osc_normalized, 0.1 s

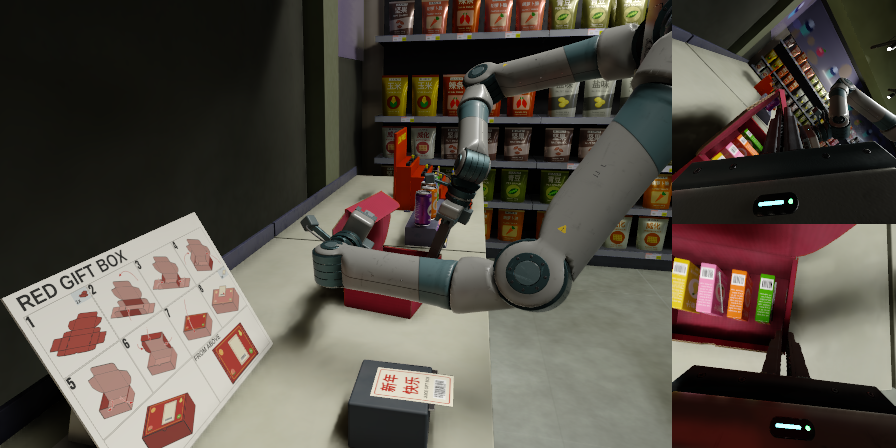R 537 -105 63, 34 -1 -94, -4 -100 0, 9. L 644 92 207, 12 -99 8, -49 1 87, 2. Base. Camera 260 1131 499, 39 -88 -27, -91 -40 -1

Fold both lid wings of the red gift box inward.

[0.000, 0.002, 0.019, 0.000, 0.000, 0.000, 0.47, -0.001, 0.020, 0.046, 0.015, 0.283, 0.008, 0.59, 0.000, 0.000, 0.000]
